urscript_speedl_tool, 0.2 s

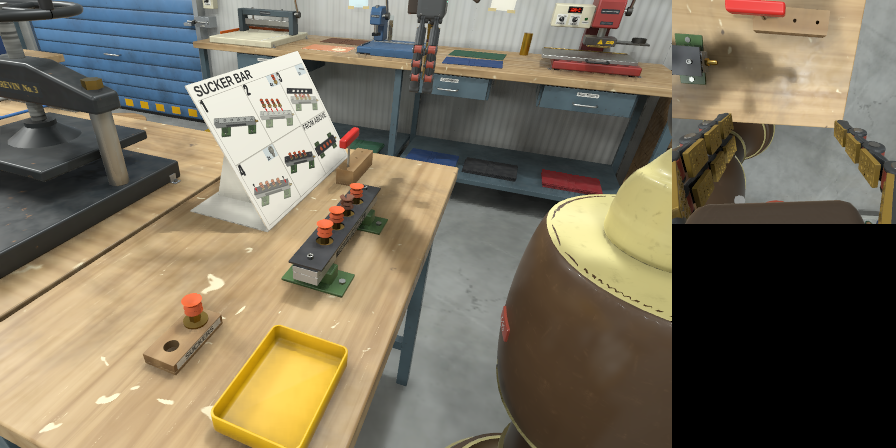R 192 198 909, 1 100 0, 28 0 96, 108. Camera 445, 1 53 85, 100 -2 0

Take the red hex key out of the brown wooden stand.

speedl(in_tool([0.203, -0.047, 0.079, -0.01, -0.01, 0.09]), a=5)
rq_move(46)
